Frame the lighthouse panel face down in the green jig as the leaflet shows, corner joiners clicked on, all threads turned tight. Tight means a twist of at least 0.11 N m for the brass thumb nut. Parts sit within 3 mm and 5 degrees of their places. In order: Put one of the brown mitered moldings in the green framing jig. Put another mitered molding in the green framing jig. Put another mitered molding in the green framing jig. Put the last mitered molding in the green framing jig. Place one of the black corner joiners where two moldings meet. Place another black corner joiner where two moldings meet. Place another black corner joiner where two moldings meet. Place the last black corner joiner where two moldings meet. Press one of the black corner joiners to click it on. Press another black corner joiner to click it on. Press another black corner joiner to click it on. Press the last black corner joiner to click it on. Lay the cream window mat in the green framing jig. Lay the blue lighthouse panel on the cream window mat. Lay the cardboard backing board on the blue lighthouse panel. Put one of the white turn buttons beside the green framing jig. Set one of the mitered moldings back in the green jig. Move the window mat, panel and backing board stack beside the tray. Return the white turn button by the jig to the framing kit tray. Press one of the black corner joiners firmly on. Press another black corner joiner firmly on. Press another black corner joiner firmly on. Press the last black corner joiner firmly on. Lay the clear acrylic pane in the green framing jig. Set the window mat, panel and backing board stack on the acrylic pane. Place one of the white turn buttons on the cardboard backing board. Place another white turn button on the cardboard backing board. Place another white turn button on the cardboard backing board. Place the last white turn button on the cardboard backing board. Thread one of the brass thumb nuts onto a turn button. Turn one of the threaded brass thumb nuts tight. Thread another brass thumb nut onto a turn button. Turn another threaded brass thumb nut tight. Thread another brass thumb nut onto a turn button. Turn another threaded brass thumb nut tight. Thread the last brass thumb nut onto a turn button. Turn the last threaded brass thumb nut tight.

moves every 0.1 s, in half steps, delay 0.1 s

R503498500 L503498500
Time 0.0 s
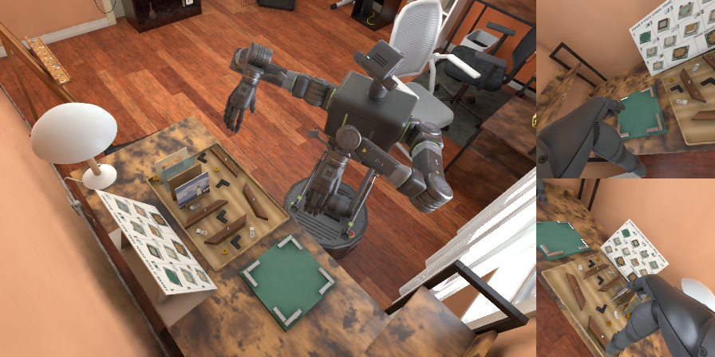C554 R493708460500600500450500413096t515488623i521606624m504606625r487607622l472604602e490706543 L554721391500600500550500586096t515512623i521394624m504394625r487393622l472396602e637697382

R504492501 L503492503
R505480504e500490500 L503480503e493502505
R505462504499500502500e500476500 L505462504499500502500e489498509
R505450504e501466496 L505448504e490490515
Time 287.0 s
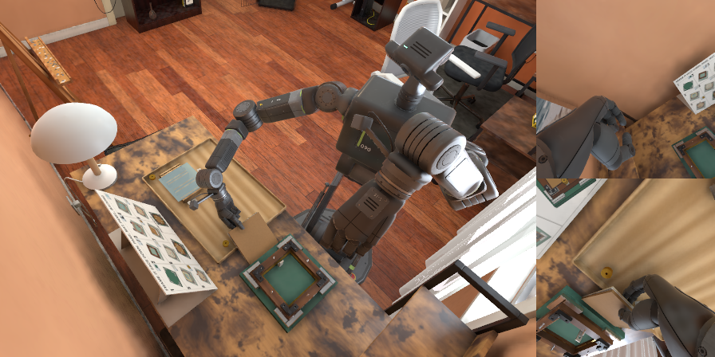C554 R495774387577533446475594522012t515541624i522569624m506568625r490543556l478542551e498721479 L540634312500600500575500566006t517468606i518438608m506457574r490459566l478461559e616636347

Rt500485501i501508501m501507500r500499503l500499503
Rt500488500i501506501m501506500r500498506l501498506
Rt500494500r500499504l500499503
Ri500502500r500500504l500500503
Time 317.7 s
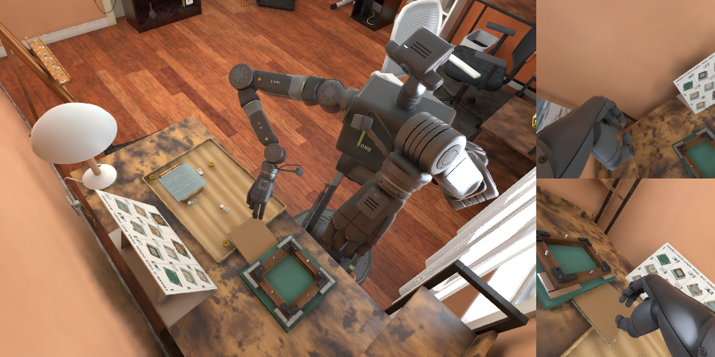C554 R508761400488596473462470413023t515528625i524567626m506566625r490540566l479539560e494689501 L541634312500600500575500566006t517468606i518438608m506457574r490459566l478461559e616636347

R422500580481516510500
R423500579481516510500
R423502579481518510500
R422500578480518511500
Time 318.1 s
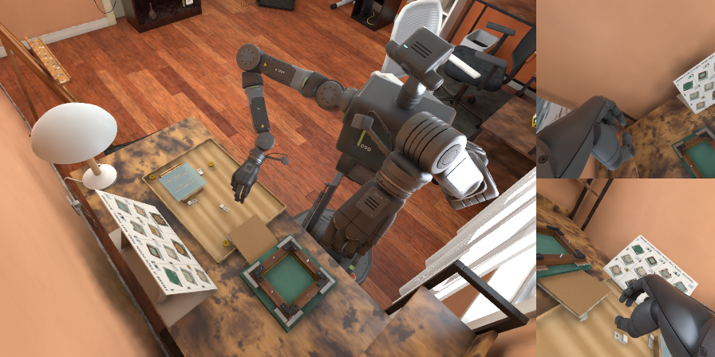C554 R491761416478590462454456422024t515528625i523567626m506566625r490540566l479539560e500678512 L541634312500600500575500566006t517468606i518438608m506457574r490459566l478461559e616636347

R422500578481518513500
R423500576481518513500e515484519
R422500578483518514500
R422500578483518514500
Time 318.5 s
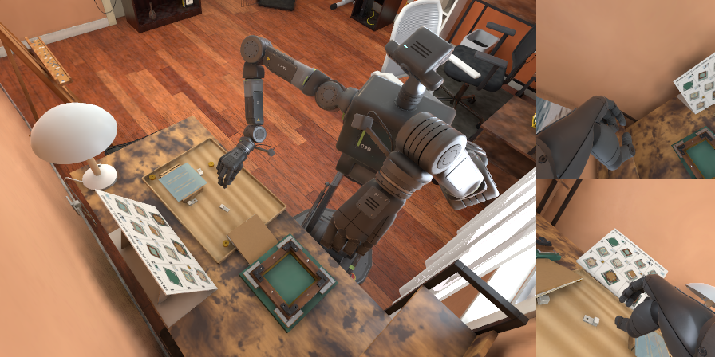C554 R477761430467583455450444433024t515528625i523567626m506566625r490540566l479539560e503674515 L541634312500600500575500566006t517468606i518438608m506457574r490459566l478461559e616636347

R424502577484518512500
R424504575485518514500
R428516570485516514500
R436534561488514514500
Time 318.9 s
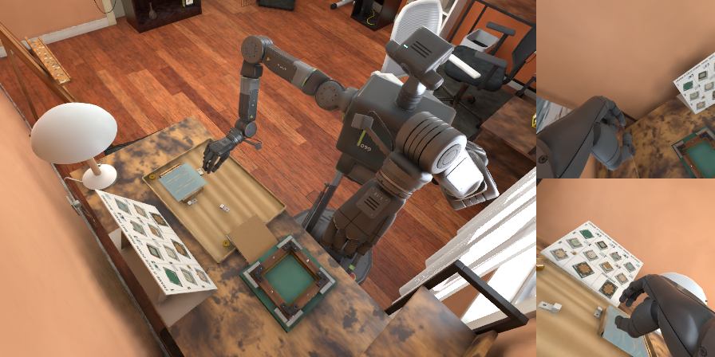C554 R461762445454574451449433446024t515528625i523567626m506566625r490540566l479539560e503673516 L541634312500600500575500566006t517468606i518438608m506457574r490459566l478461559e616636347

R461554538492510509500
R485560514
R500542500
R501516498
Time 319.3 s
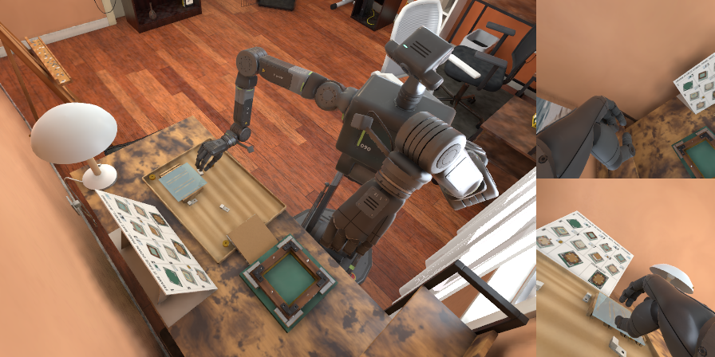C554 R453773452448569450450428452024t515528625i523567626m506566625r490540566l479539560e499684510 L540634312500600500575500566006t517468606i518438608m506457574r490459566l478461559e616636347

hold
hold
hold
R498510496
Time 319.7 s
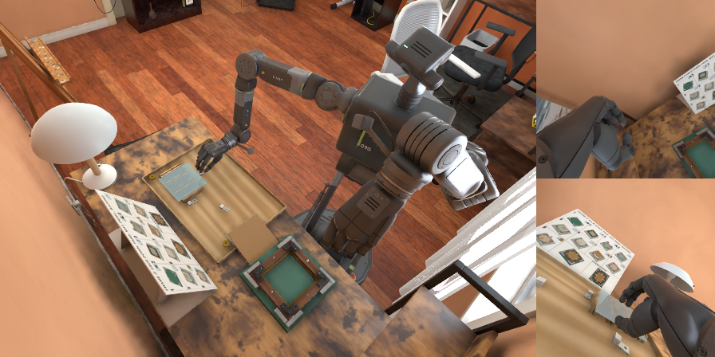C554 R453773452448569450450428452024t515528625i523567626m506566625r490540566l479539560e499685510 L541634312500600500575500566006t517468606i518438608m506457574r490459566l478461559e616636347

R497522492
R495528490
R497526492500502500500
R494522492
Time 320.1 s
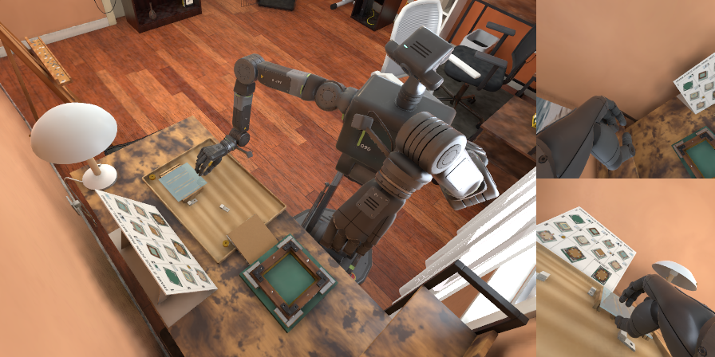C554 R452777451448569450450428452024t515528625i523567626m506566625r490540566l479539560e498688507 L540634312500600500575500566006t517468606i518438608m506457574r490459566l478461559e616636347

R492518488
R488508487
R488502487
R486496485
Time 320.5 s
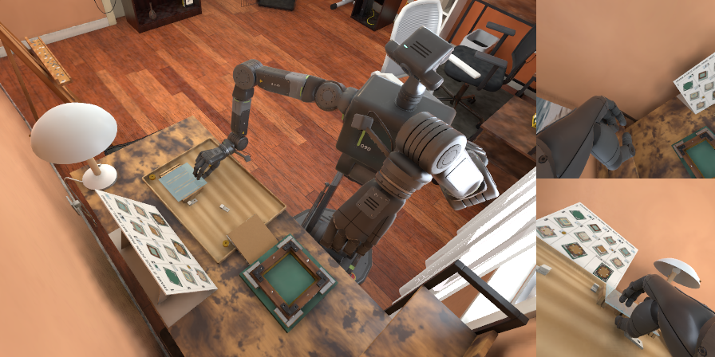C554 R450781448447569451449428453024t515528625i523567626m506566625r490540566l479539560e496692504 L540634312500600500575500566006t517468606i518438608m506457574r490459566l478461559e616636347

R489496485
R489494488
R492492491499500502500
R495488493497500503500
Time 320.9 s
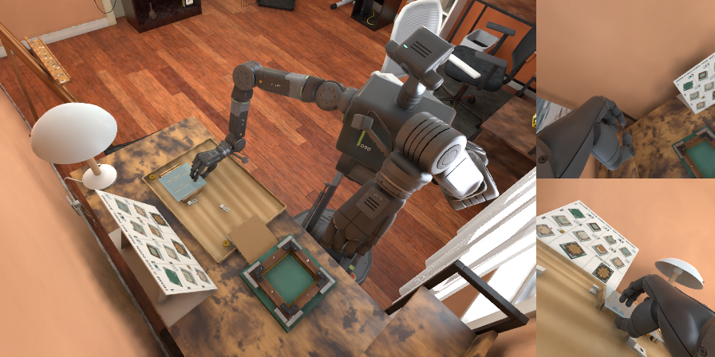C554 R448781446447569451449428453024t515527625i523567626m506566625r490540566l479539560e496693504 L540634312500600500575500566006t517468606i518438608m506457574r490459566l478461559e616636347

R500484497496500505500
R502478501493500508500
R503476503492500509500
R504474501491500511500
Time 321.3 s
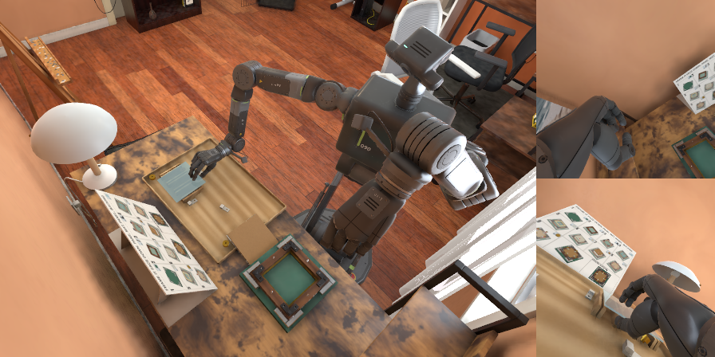C554 R447777446445565448452424455024t515527625i523567626m506566625r490540566l479539560e496692504 L540634312500600500575500566006t517468606i518438608m506457574r490459566l478461559e616636347

R504474501491500511500
R503472500489500512500
R500472497489500512500
R498472496489500509500
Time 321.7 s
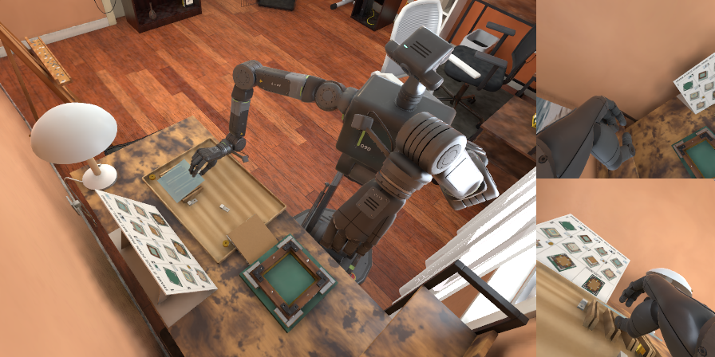C554 R447772446440558444458418461024t515527625i523567626m506566625r490540566l479539560e496692504 L541634312500600500575500566006t517468606i518438608m506457574r490459566l478461559e616636347

R498474496491500508500
R501482498495500506500
hold
hold
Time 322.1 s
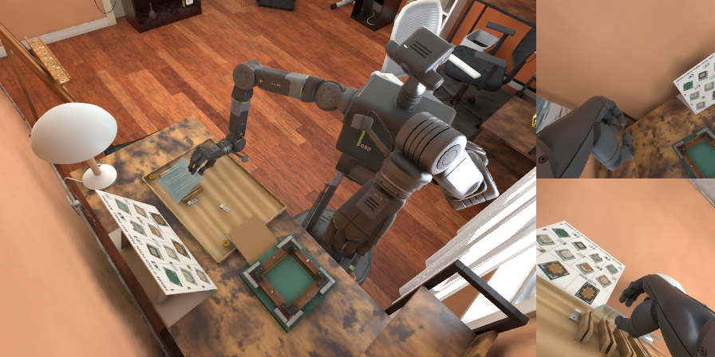C554 R447768445438552441462414465024t515527625i523567626m506566625r490540566l479539560e496692504 L540634312500600500575500566006t517468606i518438608m506457574r490459566l478461559e616636347

hold
Rt500507499i500494499m500496500
hold
Rt500506500i500494500m500495500
Rt500504500i500496500m500495500
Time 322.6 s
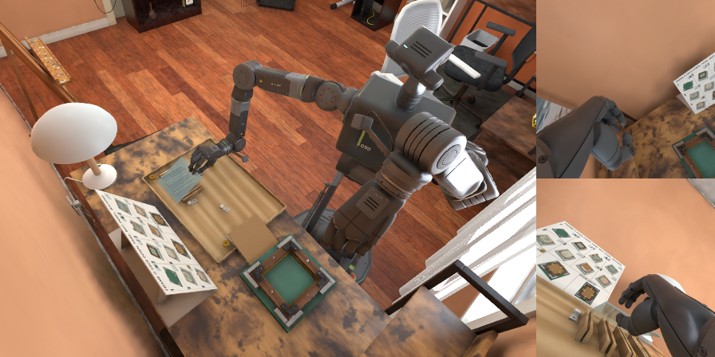C554 R447768445438552441462414465013t515533624i523561625m506562625r490540566l479539560e496693504 L540634312500600500575500566006t517468606i518438608m506457574r490459566l478461559e616636347

Rt500504500i500496500m500495500
Rt500505500i500495500m500495500
Rt500505500i500496500m500495500
Rt500505500i500495500m500495500
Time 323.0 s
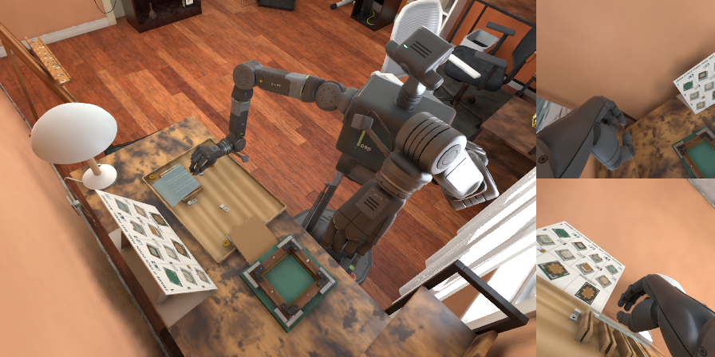C554 R447768445438552441462414465002t515538625i524555625m506556625r490540566l479539560e496693504 L541634312500600500575500566006t517468606i518438608m506457574r490459566l478461559e616636347

Rt500505500i500495500m500495500
Rt500503499i500498499m500498499
Rt501511496i499495498m500495498r500501498l500500498
Rt502519492i498491496m499491495r500500497
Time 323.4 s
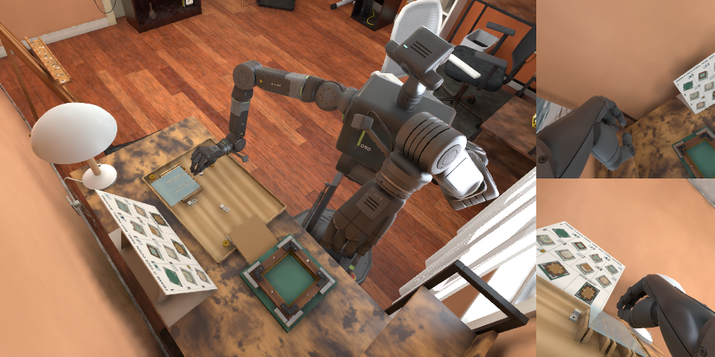C554 R447768445438552441462414465000t516543624i524552625m506552625r490540566l479539559e496693504 L540634312500600500575500566006t517468606i518438608m506457574r490459566l478461559e616636347

Rt502519492i497490497r500500497l501500497
Rt501509496i498495498m500496498r500500497l501501497
Rt500501499i499498499m501500500r500500497
R500494500i500499499r500500497l500500498
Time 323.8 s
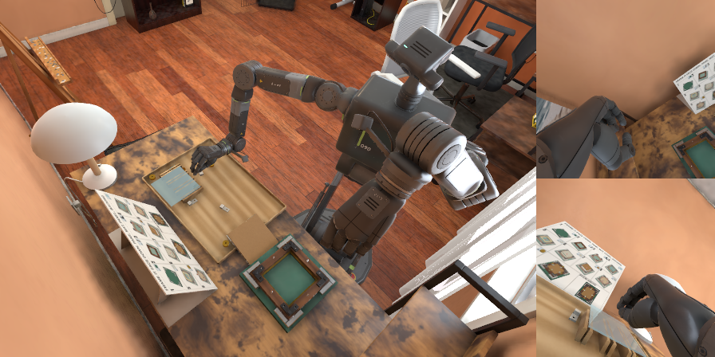C554 R447768445438552441462414465000t515544623i523551625m506550624r490540562l479540556e496693504 L540634312500600500575500566006t517468606i518438608m506457574r490459566l478461559e616636347

R500484500r500501498l500500498
R501474498t500503499m499500500
R503468500
R503466500
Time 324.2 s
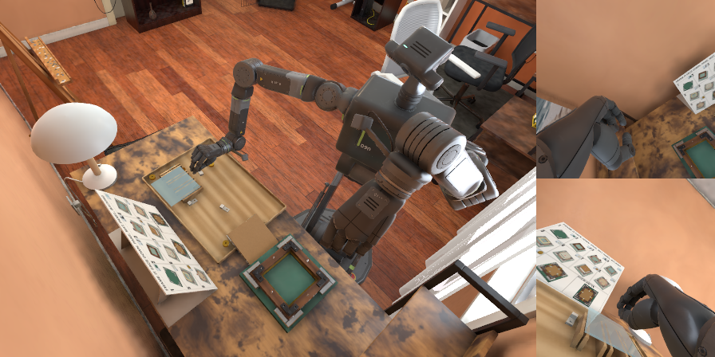C554 R446764445437552442462414465000t515543623i524552625m506551625r491541560l479540554e497689506 L540634312500600500575500566006t517468606i518438608m506457574r490459566l478461559e616636347

R503466500m500499500r499500501l500500501
R503466500t500503500i500498500
R503466500
R501468498
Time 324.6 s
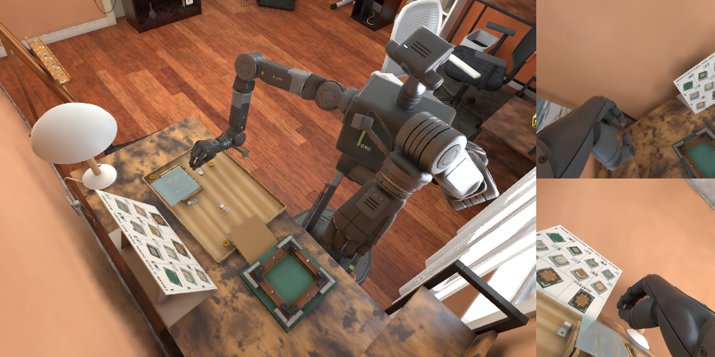C554 R447758445438552442462414465000t515543624i524552626m506551625r490541560l478540555e498684509 L541634312500600500575500566006t517468606i518438608m506457574r490459566l478461559e616636347

R500478500
Rt500503499
R503496500499500502500
hold
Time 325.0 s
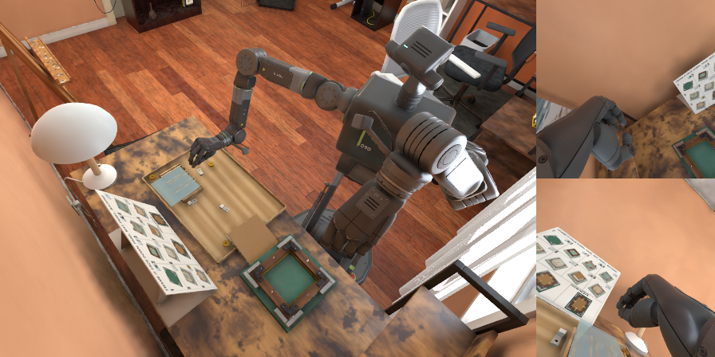C554 R446756445437551441462414465000t515543624i524552626m506551625r490541561l478540555e499682510 L541634312500600500575500566006t517468606i518438608m506457574r490459566l478461559e616636347

Rt500503499
hold
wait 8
R495512506505500494500
R491524511509500489500t500501499i499500499m501501499r500500501l501500501
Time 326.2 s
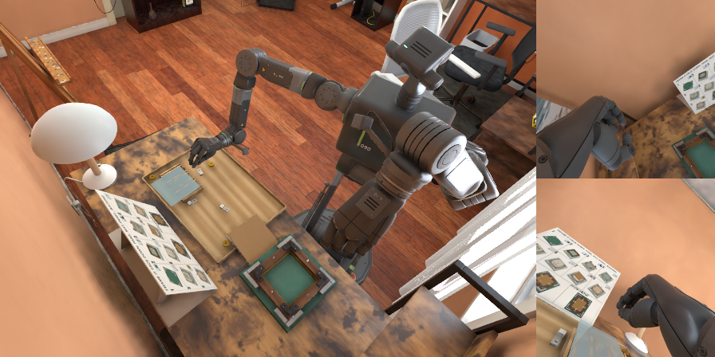C554 R446757445438553442461415464000t515543624i524552626m506551625r490541561l478540555e499683510 L541634312500600500575500566006t517468606i518438608m506457574r490459566l478461559e616636347

R489528512512500489500t500493500i500506500m501507500r500500502l500500502
R492524509511498491500t500487500i501512500m500512500
R493522508511500491500t500486501i500512500m500512501r500500502l500500502e501502498
R493524508511500491500r500500502e500502500
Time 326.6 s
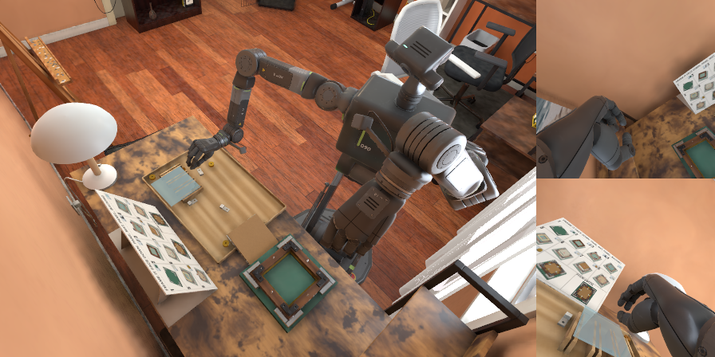C554 R444763448442561446456421458015t515532624i524562625m506563625r490541563l478540557e499683510 L540634312500600500575500566006t517468606i518438608m506457574r490459566l478461559e616636347

R496516505509500492500t500496500r500500502l500500502e500502500
R500506503504500495500r500500502e500500500
R502498501e501498498
Rr500499501l501499501e498502499
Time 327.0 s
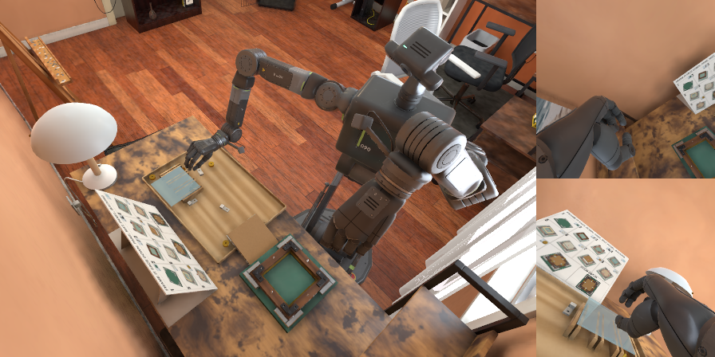C554 R443765448445565448453424455022t515529624i524565625m506565626r490541565l478540559e499683510 L540634312500600500575500566006t517468606i518438608m506457574r490459566l478461559e616636347

Re501502498
hold
hold
hold
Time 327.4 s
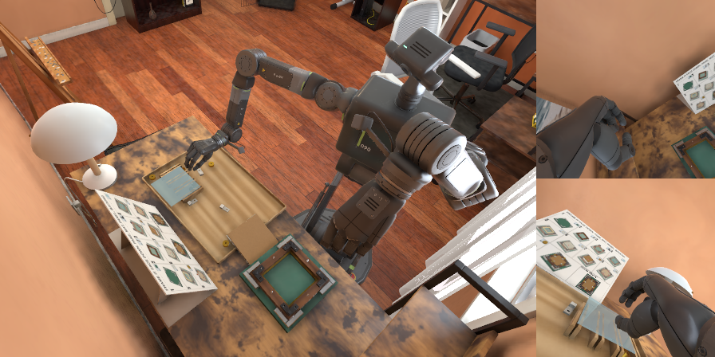C554 R443766448445565448453424455022t515528624i524565625m506565626r490540566l479539560e499683510 L540634312500600500575500566006t517468606i518438608m506457574r490459566l478461559e616636347

hold
R509508492504502501500
R516522485510506501500
R523528480510508501500
R523528480510510501500
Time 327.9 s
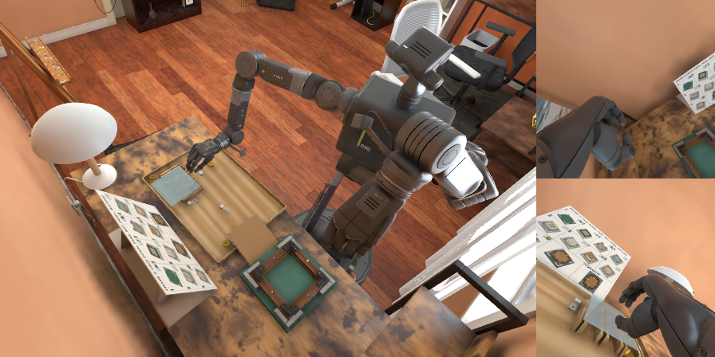C554 R445769447443567452452426453022t515528624i524565625m506566626r490540566l479539560e498684509 L541634312500600500575500566006t517468606i518438608m506457574r490459566l478461559e616636347

R521528479511510502500
R520526480513508501500
R513516488
R507504495503502500500
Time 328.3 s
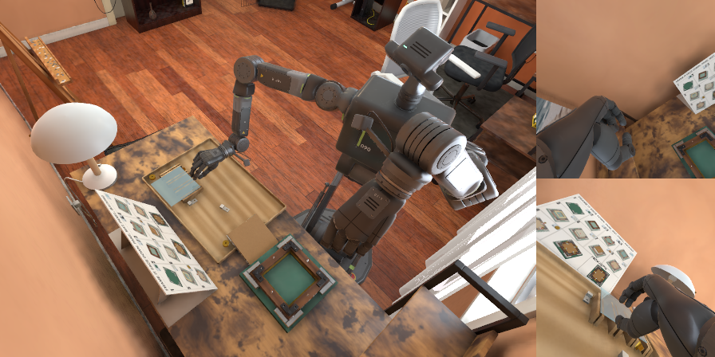C554 R449774443440570461449429451022t515528624i524565625m506566626r490540566l479539560e497688507 L541634312500600500575500566006t517468606i518438608m506457574r490459566l478461559e616636347

R503498500
hold
hold
R500508497
R495518493499500502500
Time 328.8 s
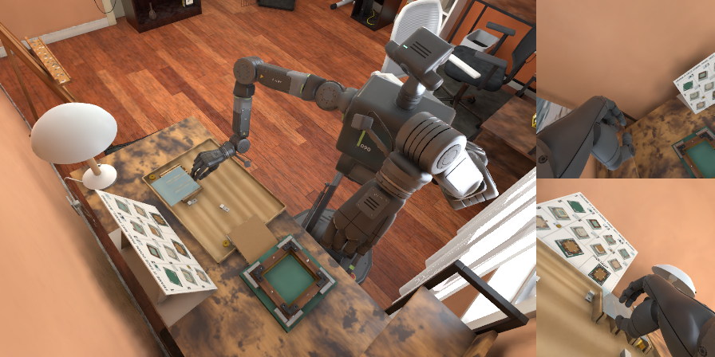C554 R449775443440570461449429451022t515528624i524565625m506566626r490540566l479539560e497689506 L541634312500600500575500566006t517468606i518438608m506457574r490459566l478461559e616636347

R492526491
R491524492497500503500
R489516491497500503500
R491508489496500505500
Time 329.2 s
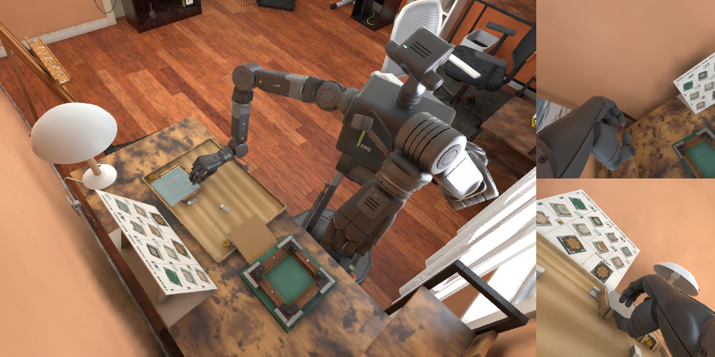C554 R447780441439569460450428452022t515528624i524565625m506566626r490540566l479539560e496694502 L540634312500600500575500566006t517468606i518438608m506457574r490459566l478461559e616636347

R489502488496500505500
R488502489496500505500
R489498491496500505500
R494494492496500505500
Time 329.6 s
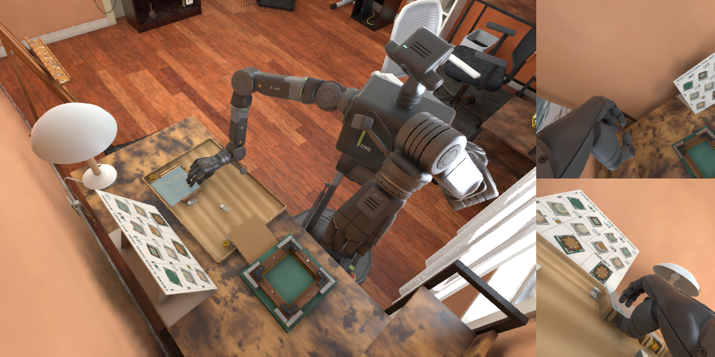C554 R444781439437566458452425454022t515528624i524565625m506566626r490540566l479539560e495697500 L541634312500600500575500566006t517468606i518438608m506457574r490459566l478461559e616636347

R497486497495502506500
R500482500495502506500
R503480503495500506500
R502478501495500506500
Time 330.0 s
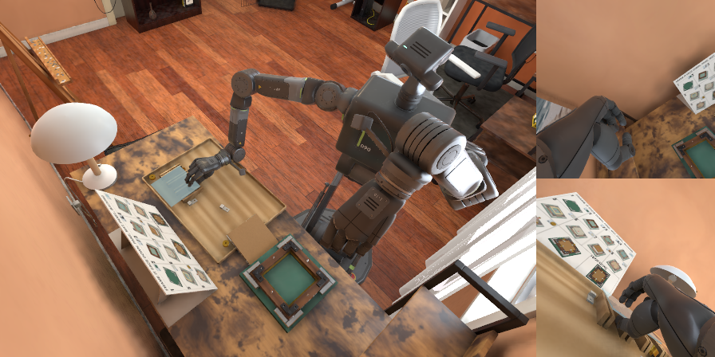C554 R443778439434562456455422457022t515528624i524565625m506566626r490540566l479539560e495698500 L540634312500600500575500566006t517468606i518438608m506457574r490459566l478461559e616636347

R502476501495500506500
R500476500493500508500
R494482498495500506500
R490490494496500505500
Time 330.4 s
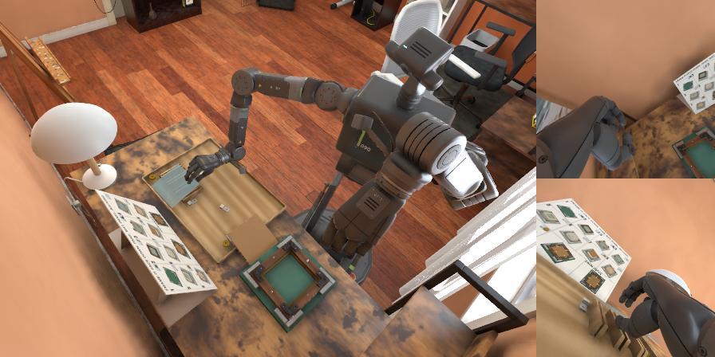C554 R443775439432557454458418460022t515528624i524565625m506566626r490540566l479539560e495697501 L540634312500600500575500566006t517468606i518438608m506457574r490459566l478461559e616636347

R487492491
R489492491
R490486494
R490480496501500498500
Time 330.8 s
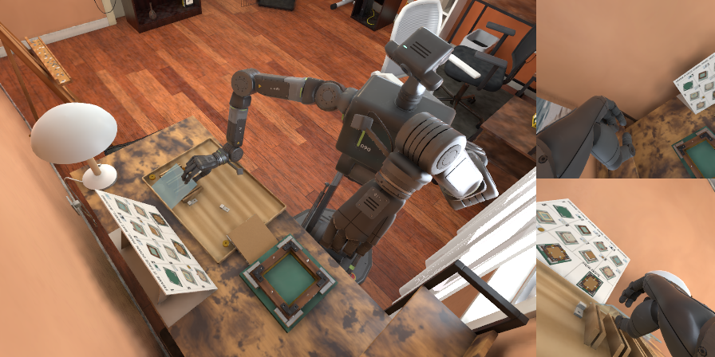C554 R440774437432556453459418461022t515528624i524565625m506566626r490540566l479539560e495697500 L540634312500600500575500566006t517468606i518438608m506457574r490459566l478461559e616636347

R490474496503500497500
R491476495503500497500
R494484498
hold
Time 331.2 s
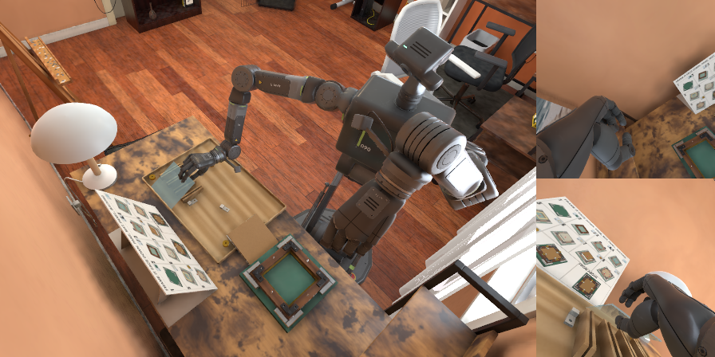C554 R438769437432558454458419460022t515528624i524565625m506566626r490540566l479539560e495694502 L541634312500600500575500566006t517468606i518438608m506457574r490459566l478461559e616636347

hold
R503496500t500503500i500498500m500497500
Rt500505500i500495500m500495500
Rm500494500
Rt500505500i500495500m500494500
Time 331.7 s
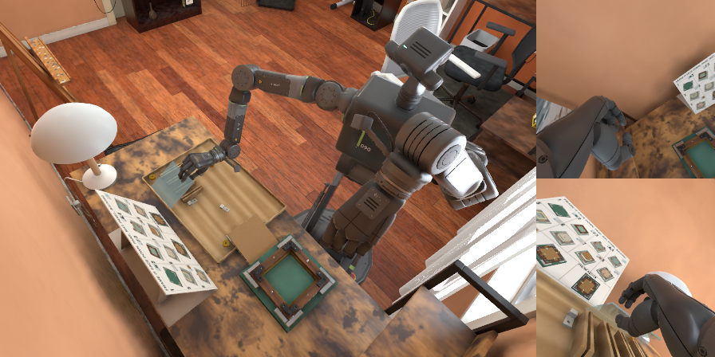C554 R438769437432558454458419460014t515532624i524561625m506561626r490540566l479539560e495694502 L540634312500600500575500566006t517468606i518438608m506457574r490459566l478461559e616636347

Rt500504500i500495500m500494500
Rt500505500i500495500m500494500
Rt500505500i500495500m500494500
Rt500505500i500495500m500495500
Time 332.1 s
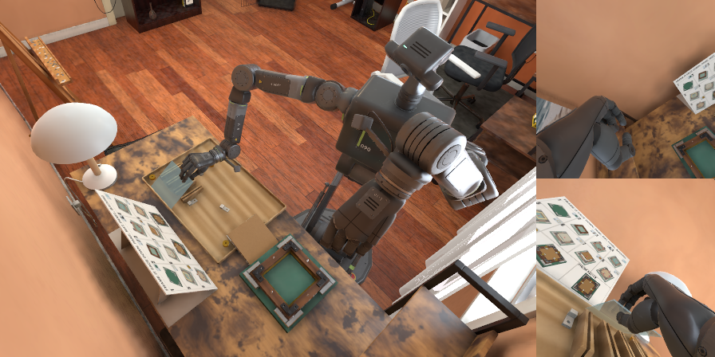C554 R438769437432558454458419460004t515536625i524556626m506554626r490540566l479539560e495694502 L540634312500600500575500566006t517468606i518438608m506457574r490459566l478461559e616636347

Rt500501500i500497500m500499500
Rt501510496i499497498m499495497r500500499l500500499
Rt502519492i498493496m499491494r500500497l501500497
Rt502524489i497491495m499489493
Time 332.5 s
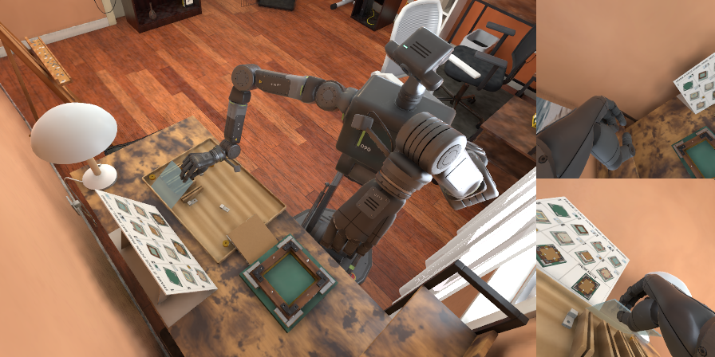C554 R438769437432558454458419460000t515539624i523552625m506552625r490540565l479539558e495694502 L540634312500600500575500566006t517468606i518438608m506457574r490459566l478461559e616636347

Rt502522491r500500497l501501497
Ri498490496m498488494r500500497
R503490500m498488494l500500498
R504480501r500500497l500500498
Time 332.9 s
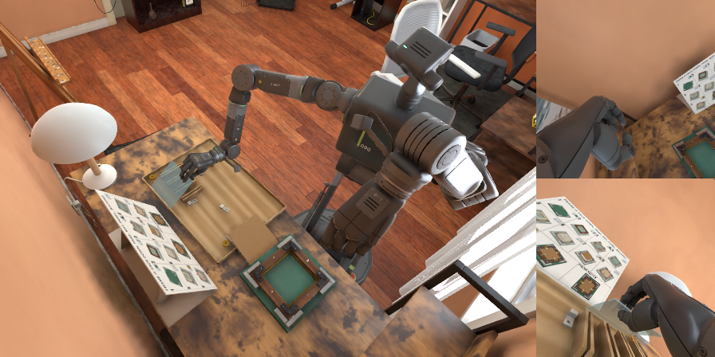C554 R438769436432558454458419459000t514539624i523552624m504552625r490540561l479540555e495694502 L540634312500600500575500566006t517468606i518438608m506457574r490459566l478461559e616636347

R505470504
R505466504t503522490i498491496r500501497l500501498
R506466502
R506466502
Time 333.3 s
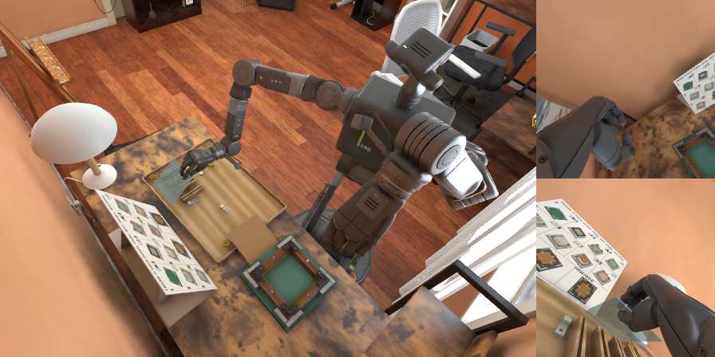C554 R438763437432558454458419460000t515540624i523553625m503551625r490541558l478541553e496689505 L540634312500600500575500566006t517468606i518438608m506457574r490459566l478461559e616636347

R506468505t502521491i498489496r500501499l500501498
R506468505
R505466504
R506466502500498500500r500501499
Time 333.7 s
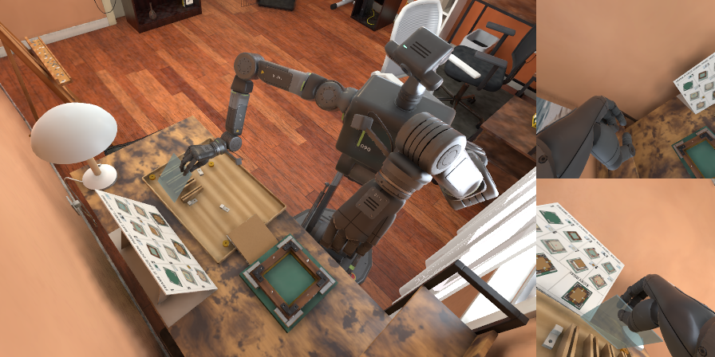C554 R439758438433558454458419460000t515540624i524553625m503551625r490541557l478541551e497686508 L540634312500600500575500566006t517468606i518438608m506457574r490459566l478461559e616636347

R506472502
hold
hold
Rt501521491i496489494m502489493r499501500
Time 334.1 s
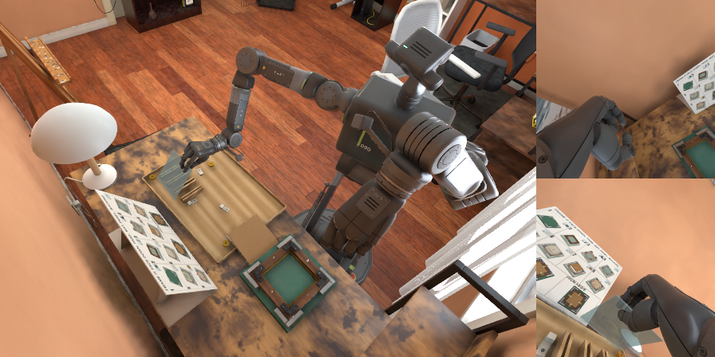C554 R440754438433558454458419459000t515540624i524553625m503551625r490542556l478542551e499682510 L541634312500600500575500566006t517468606i518438608m506457574r490459566l478461559e616636347

hold
R506494500
R518482497i498489495m497491495
R535468496
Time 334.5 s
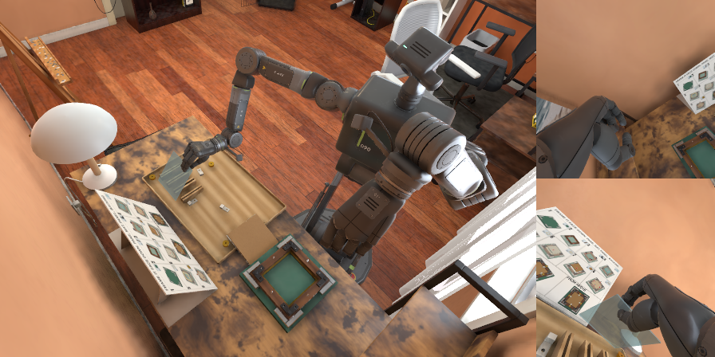C554 R440754438433558454458419459000t516540624i522553625m509551625r490543556l478542551e499682510 L540634312500600500575500566006t517468606i518438608m506457574r490459566l478461559e616636347

R546460493
R549460492m498489494
R549464487
R552468479
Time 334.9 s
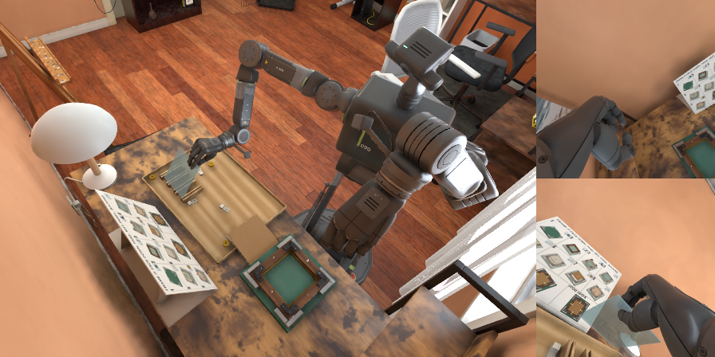C554 R450746436433558454458419459000t515540623i523553625m505551625r490543556l478542551e501676514 L541634312500600500575500566006t517468606i518438608m506457574r490459566l478461559e616636347

R560476465502500501500
R566482452
R571490440500498503500
R569494436
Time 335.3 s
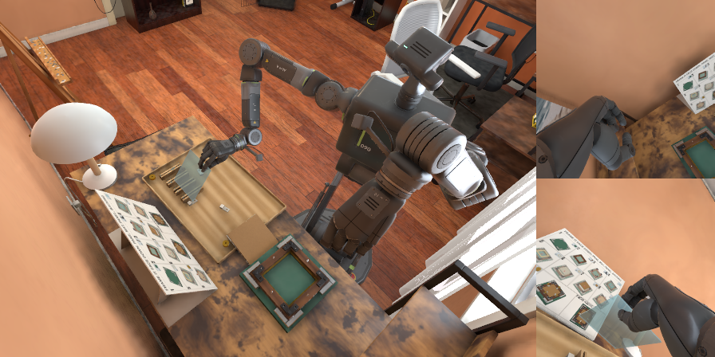C554 R460743429433558455458419459000t515540623i523553625m504551625r490543556l478542551e501676514 L541634312500600500575500566006t517468606i518438608m506457574r490459566l478461559e616636347

R571498434500498503500
R569498436
R569498436502498501500t500520491m501488493
R569496436502498501500e479554448
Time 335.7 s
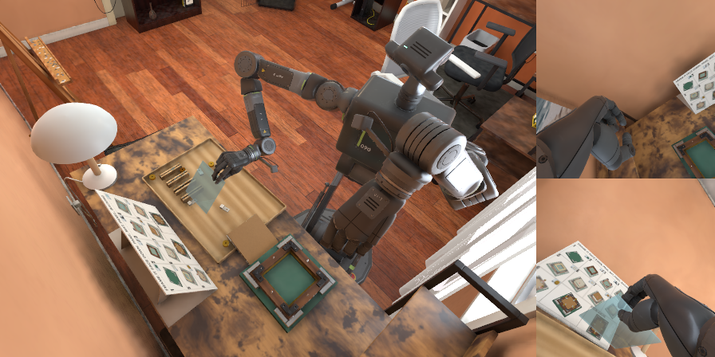C554 R475743415432558454460419458000t515540623i523553625m505551625r490543556l478542551e496687506 L540634312500600500575500566006t517468606i518438608m506457574r490459566l478461559e616636347

R569496436
R569496436500498503500m498490494
R569498436
R569498436500498503500
